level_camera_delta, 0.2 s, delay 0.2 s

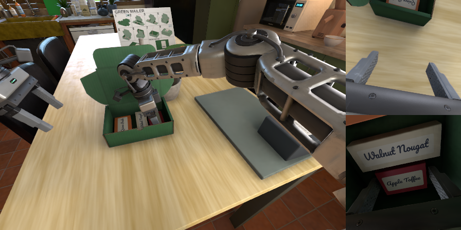R -66 378 399, 23 97 6, -28 0 96, 85. L -333 268 298, 41 91 11, 26 0 -96, 85. Base. Head -15 42. Camera 398, 0 67 74, 100 0 0

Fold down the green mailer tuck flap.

R500485500500500500501 B500500500
